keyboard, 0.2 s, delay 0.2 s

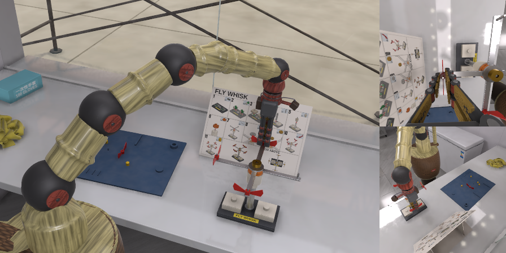R 308 855 1218, 0 100 1, -31 1 -95, 13. Base. Camera 1094, 2 55 83, 100 -4 0

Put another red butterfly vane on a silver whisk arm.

> z11
